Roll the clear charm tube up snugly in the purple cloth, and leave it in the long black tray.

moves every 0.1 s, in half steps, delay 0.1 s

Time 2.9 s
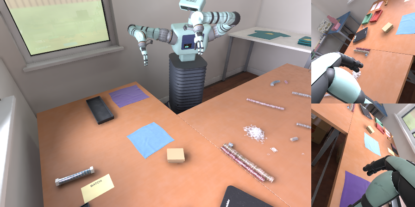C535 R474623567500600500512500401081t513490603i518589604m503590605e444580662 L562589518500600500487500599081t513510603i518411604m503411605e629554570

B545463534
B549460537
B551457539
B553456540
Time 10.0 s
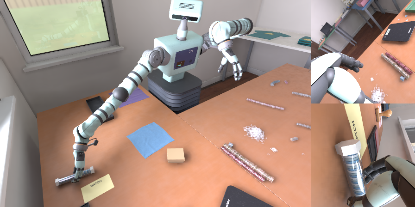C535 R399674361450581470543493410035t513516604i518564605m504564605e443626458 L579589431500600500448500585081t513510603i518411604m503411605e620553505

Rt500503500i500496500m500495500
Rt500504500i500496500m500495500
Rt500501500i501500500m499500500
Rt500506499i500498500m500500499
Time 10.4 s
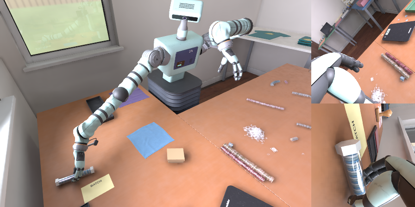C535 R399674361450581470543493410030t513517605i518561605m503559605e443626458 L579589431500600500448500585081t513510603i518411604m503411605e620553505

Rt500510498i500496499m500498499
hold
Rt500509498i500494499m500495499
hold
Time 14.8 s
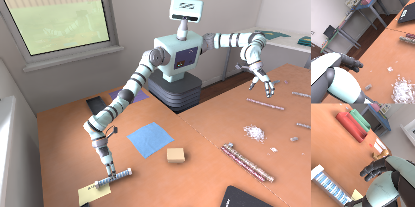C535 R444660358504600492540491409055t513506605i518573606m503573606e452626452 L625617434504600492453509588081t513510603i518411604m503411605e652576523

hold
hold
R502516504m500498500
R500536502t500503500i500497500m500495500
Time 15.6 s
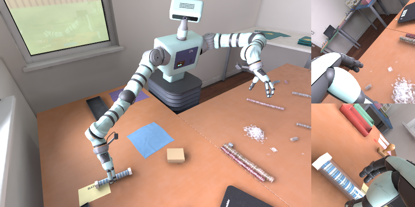C535 R444670358503600492540491409048t513508605i518570606m503568606e453627451 L625617434504600492453509588081t513510603i518411604m503411605e652576523

R502514504t500506499i500497499m500497499
Rt500499500i500500499m500499500
R500496504t500504500i500497500m500499500
Rt500499500i500499500m500501500
Rt500502500i500497501m500497500
Rt500505500i500495501m500495500
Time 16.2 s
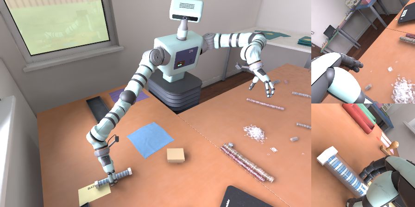C535 R444674358503600492540491409042t513512605i518567605m503567605e454628451 L625617434504600492453509588081t513510603i518411604m503411605e652576523

Rt500505500i500495500
Rt500504500i500494500m500495500
Rt500504500i500494500m500495500
Rt500505500i500494500m500495500
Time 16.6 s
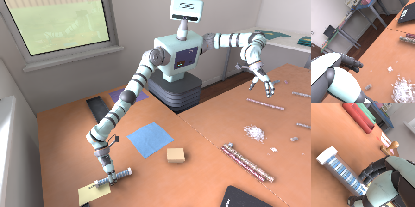C535 R444674358503600492540491409033t513516605i518562605m503562605e454628451 L625617434504600492453509588081t513510603i518411604m503411605e652576523

Rt500501500i500498500m500499500
Rt500505499i500497499m500499499
Rt500510498i500495498m500498499
Rt501511498i500494498
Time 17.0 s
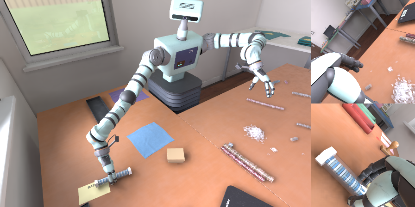C535 R444674358503600492540491409030t513516605i518559606m503559605e454628451 L625617434504600492453509588081t513510603i518411604m503410605e652576523

Rt501511498i500493499m500496499
Ri499494499
Rt500505499i499494499m500497499
Rt500505499i500494499m500497500
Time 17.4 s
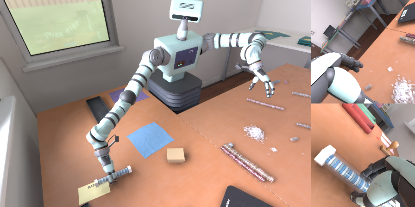C535 R444674358503600492540491409019t513524604i518555605m503557605e454628451 L625617434504600492453509588081t513510603i518411604m503411605e652576523

Rt500506499i500494499
R502492504
R502476504t500507498i500494498m500497499 L504500504
R504458504t501508498 L510504503
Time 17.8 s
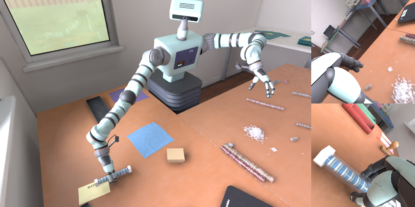C535 R444673358503600492540491409018t513524604i518554605m503555605e454628451 L625617434504600492453509588081t513510603i518411604m503411605e652576523

R514444507 L514506505
R531438510500498500500 L516508505498502500500
R553436511500496498500 L520512505
R575440514500496498500e514520503 L526516507
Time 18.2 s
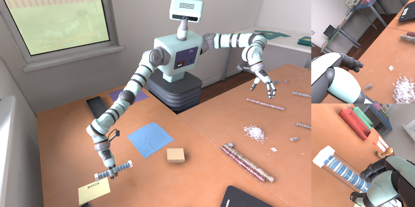C535 R447663359503600492541491409017t513524604i518553604m503554604e452629453 L628619434504600492454509588081t513510603i518411604m503410605e654578524

R591458519500494500500e524528505 L530518506498502498500
R599476521500494500500 L534522506
R603486519500494498500 L536522506
R603490521500492498500 L536522506498502498500
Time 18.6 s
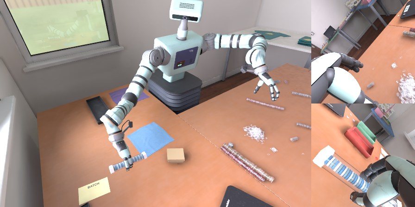C535 R465654362503600492544491411017t513524604i518553604m503554604e456634454 L634624435504599491455510589081t513510603i518411604m503410605e656581527

R603492521500492498500 L536522506
R603492521500492498500 L536522506
R603490519500494498500 L536522506496502500500
R603490519502494500500e550514489 L536522506496502498500
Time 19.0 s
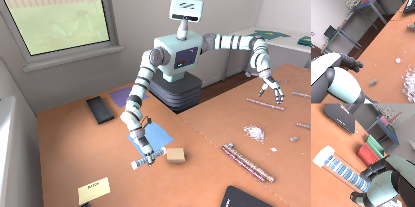C535 R488653365504600492549491413017t513524604i518553604m503554604e462639455 L642629435505599490456511589081t513510603i518411604m503410605e658585530

R601490521500494500500 L536522506
R601490521500494498500 L534522506498502500500
R601490519500492498500 L534522506
R601490519500492500500 L536522506498502498500
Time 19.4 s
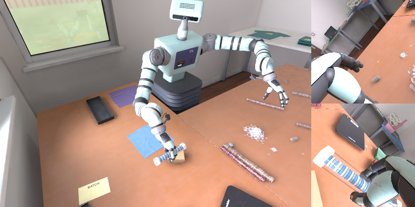C535 R510652369504600492552491415017t513524604i518553604m503554604e472642453 L650635436505599488457513589081t513510603i518411604m503410605e660589534

R601492521500494500500 L536522506
R601492521500494498500 L536522506496502498500
R601490519500494498500e568498490 L536522506
R601490519500494500500 L534522506
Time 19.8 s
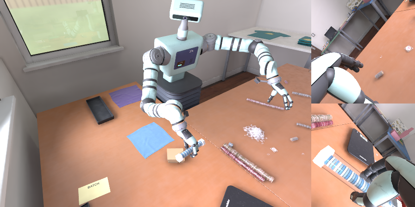C535 R533651372505600493556491418016t513524604i518553604m503554604e483642450 L658641436506599486459515590081t513510603i518411604m503410605e662592537

R601490521500494500500 L532520506498502498500
R599490521500492498500 L528518507
R599490521500492498500 L524516505
R597492519500494500500 L520512505498500500500
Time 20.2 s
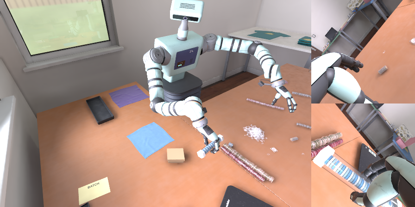C535 R556650376505600493560492421016t513524604i518553604m503554604e497640448 L666646437507599485460516590081t513510603i518411604m503410605e662595539

R583492516500496500500i499495500m501497499 L514508503
R565492515498496498500 L512506503
R541494510 L508502504
R520494505 L504500502
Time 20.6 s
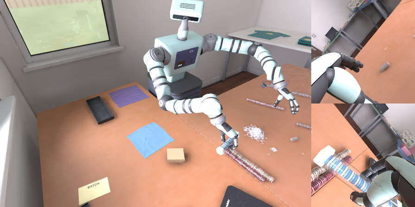C535 R574649379505600493563492423016t513524604i518553605m504554604e509636448 L670649437506599484460517590081t513510603i518411604m503410605e662597539

R506496504500498500500
hold
hold
hold
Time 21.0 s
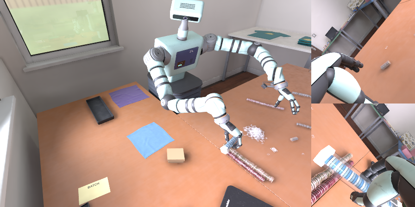C535 R577649379505600493564491424016t513524604i517553606m504553604e511635447 L671649437507599484460517590081t513510603i518411604m503410605e662597539

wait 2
R496496500 L496494504
L496492504
R496496502
hold
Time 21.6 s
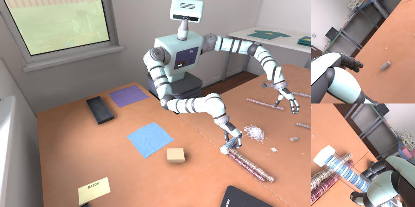C535 R577649379505600493564491424016t513524604i517553606m504553604e511635447 L670649438507599484460517590081t513510603i518411604m503411605e662597539

hold
hold
Rt502507499i500495498 B498502493
B495506478
L496496504 B491511462
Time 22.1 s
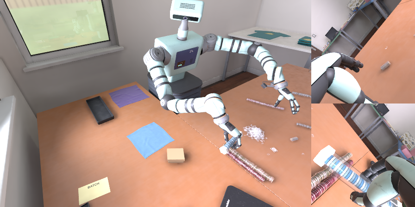C535 R576649379505600493563491423016t513524604i517553605m504553604e510635448 L670649437506599484460517590081t513510603i518411604m503411605e662597539

B488515448
B486517439
B485518435
B486518437
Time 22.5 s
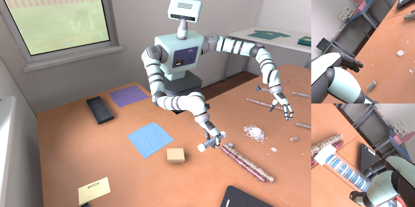C535 R552649382504600492552491415016t514524604i518553605m504553604e497635459 L653648425504599483474517595081t513510603i518411604m503411605e661597527

B488516443
B490512455
B493508470
B497504487
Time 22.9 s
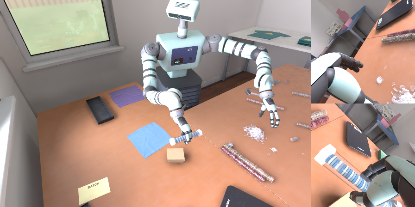C535 R525649389503600492536491407016t514524604i518553605m504553604e484635474 L632649414501599483491517598081t513510603i518411604m503411605e657597513

B498500493
B496498488
B493498478
B490498469
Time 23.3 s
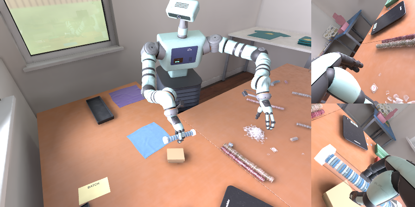C535 R518649391502600492532492406016t514524604i518553605m504553604e481635478 L626649412500599483495517598081t513510603i518411604m503411605e655597510

B487498460
B484497452
Rt500507498 B482496445
B480496438
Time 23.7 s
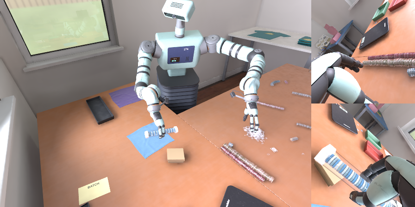C535 R495649400501600491521491403016t514524604i518553605m504553604e468635491 L605649408498599483506517598081t513510603i518411604m503411605e645597502

B478496432
B476496428
B475496424
B474496421
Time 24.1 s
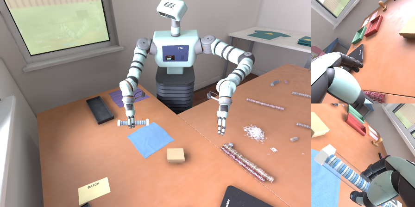C535 R457649421500600491501491400016t514525604i518553605m504553604e450635516 L567649407495599484526517595081t513510603i518411604m503411605e625597491

B474496420
B474496420
L502496502498500500500 B474496420
B474496422
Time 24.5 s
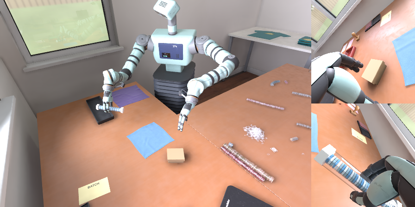C535 R420649456498600492477491403016t514525604i518553605m504553604e435635550 L522649416491599485548517586081t513510603i518411604m503410605e600597483

B475496425
B477496429
B479496434
B481496440
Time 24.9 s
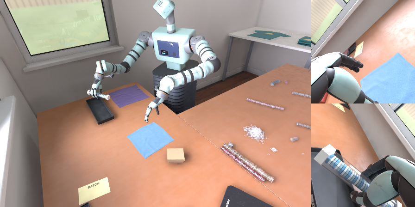C535 R393649497496600492455491411016t514525604i518553605m504553604e429635585 L484648434488598487567518572081t513510603i518411604m503411605e574597482

B483497447
B485497454
B488497462
L502498502 B491498471
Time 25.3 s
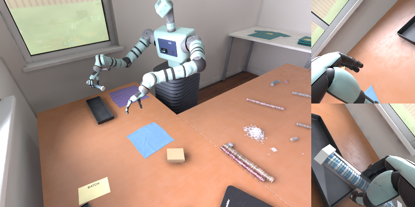C535 R379649530495600493441491420016t514525604i518553605m504553604e430635610 L459648453486598489578518560081t513510603i518411604m503411605e556597484

B493499481
B496499490
Rt500506499m499497499
hold
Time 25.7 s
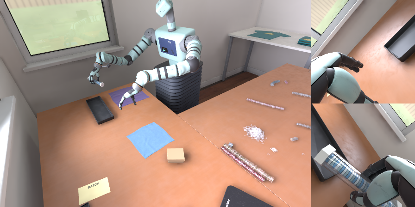C535 R376649543494600493436491424016t514525604i518553605m504553604e432635620 L450649461485598490582518555081t513510603i518411604m503410605e549597486

hold
hold
hold
R518498503500502500500 L511498515500502500500t500498501i500502501m500503500
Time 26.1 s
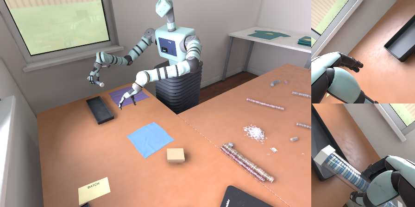C535 R376649543494600494436491424016t513524604i518553605m503553604e432635620 L450649461485598490582518555081t513510603i518411604m503411605e549597486

R534502500500506500500 L522500531502504498500t500492501i500508501m500508500
R556506499500508500500 L535502548502508496500t500489501i500511501m500512500
R574508498500510500500 L545506562502510494500t500487500i500512500m500512500
R584510500500512500500 L552508573504512494500t500489500i500511500m500512500
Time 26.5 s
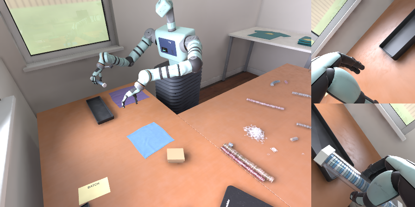C535 R383650542494600494433491426016t513524604i518553605m503553604e435640620 L454649467486599491584516553072t513503605i518419606m503418605e553596486

R590512497500514500500 L554508579504514494500t500488500i500511500m500512500
R592512497500514500500e534530504 L554508581504514492500t500486500i500511500m500512500
R592512497500514498500e515518513 L554508581506514492500t500487500i500511500m500512500
R590514499500514498500e513514509 L554508581506514492500t500490500i500510500m500508500
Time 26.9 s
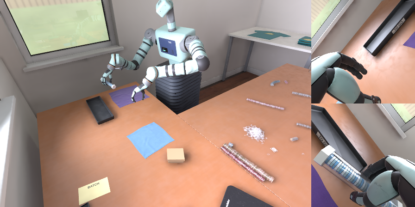C535 R402653541492600494426490433016t513524604i518553605m503553604e445648620 L466652483490599494589511545043t513488605i518433606m504433605e563595485

R590514497500512498500e512510505 L554510581504512492500t500494499i500506499m500503499
R590518497502512498500e506506504 L556510581504512492500t500501500i500502500m500502500
R588522497502514498500e502502500 L554508579504514492500t500500499i500502500m500501500
R580526498500512500500e504502498 L550508571504512492500t501488497i500509498m500505499
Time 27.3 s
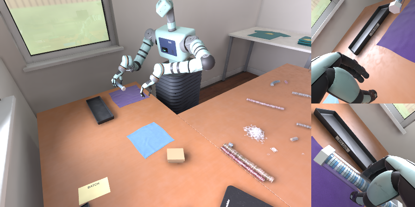C535 R422657540493600495420491441016t513524604i518553605m503553604e448651622 L478654500495600497593506536025t513479604i518442605m504441605e570594485

R570528498500510500500e506502498 L541506560504510494500t500499500i500501500m500502500
R552522501500506498500e508504496 L528504545504508496500t500495499i500504499m500502499
R534514502500504498500e504502496 L518502529t499504502i500496501m500500501
R516506501e500498496 L509498514502502498500
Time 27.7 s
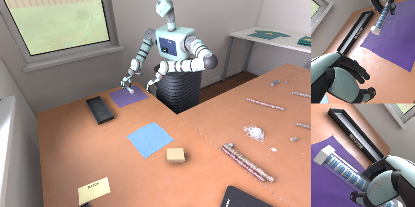C535 R437663540492600495415490447016t513524604i518553605m503553604e449652622 L487656512499600499596501529018t513475603i518446605m504444605e574594485

Re498496498 L502496506t500503501
R500498502
hold
L500498502
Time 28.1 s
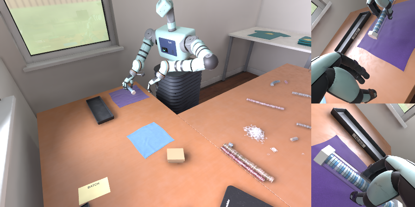C535 R439664539492600495415491448016t513524604i518553605m503553604e450652622 L488656514500600500596500528021t513478605i518444605m504444606e574594485

hold
Rt499506498i500496499 L500498502
R498496504 L498498502
hold
hold
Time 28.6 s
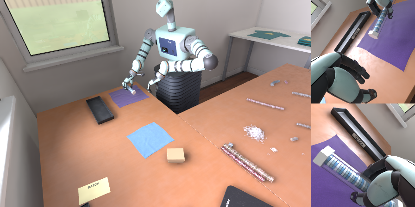C535 R438664540492600495415491448016t512524604i518553605m503553604e450652622 L488657514500600500596500528022t513478605i518443605m504444606e574594485

hold
R500504502496504496500
R500512504492508494500
R500518504488510493500
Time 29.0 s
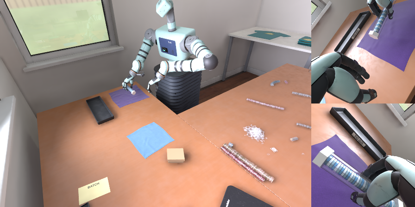C535 R438665540494600493414491450016t512524604i518552605m503553604e450652622 L488657514500600500596500528022t513478605i518443605m504444606e574594485

R500520504488510493500
R500520504492508494500
R500518504496504498500
R502518504t501506499m501497499
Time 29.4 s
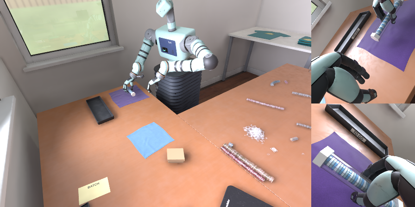C535 R439671540498599487410492456016t512524604i518552605m503553604e451654626 L488657514500600500596500528022t513478605i518443605m504444606e574594485

R500518504
R500510502e490496503
hold
hold
